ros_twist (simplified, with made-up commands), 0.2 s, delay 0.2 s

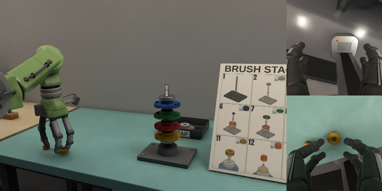R 505 -196 37, 0 0 -100, -61 -79 0, 43, tips 18 -29 146, 18 30 146, -18 30 147, -18 -29 146. L 345 178 166, 0 0 -100, 0 -100 0, 126, tips 18 74 147, 18 -74 147, -18 -74 147, -18 74 147. Base. Camera -233 -551 360, 97 11 -23, 11 -99 -4

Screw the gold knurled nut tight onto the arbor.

right_twist: {linear: {x: 0.001, y: 0.000, z: -0.024}, angular: {x: 0.00, y: 0.00, z: 0.00}}
right_gripper: {position: 0.025}
right_thumb: {thumb_x: 0.000, thumb_y: 0.002, thumb_z: -0.005}
right_index: {index_x: 0.000, index_y: -0.008, index_z: -0.005}
right_middle: {middle_x: 0.000, middle_y: -0.008, middle_z: -0.004}
right_ring: {ring_x: 0.000, ring_y: 0.008, ring_z: -0.005}
left_twist: {linear: {x: 0.000, y: 0.000, z: 0.000}, angular: {x: 0.00, y: 0.00, z: 0.00}}
left_gripper: {position: 0.126}
left_thumb: {thumb_x: 0.000, thumb_y: 0.000, thumb_z: 0.000}
left_index: {index_x: 0.000, index_y: 0.000, index_z: 0.000}
left_middle: {middle_x: 0.000, middle_y: 0.000, middle_z: 0.000}
left_ring: {ring_x: 0.000, ring_y: 0.000, ring_z: 0.000}
cmd_vel: {linear: {x: 0.000, y: 0.000}, angular: {z: 0.00}}
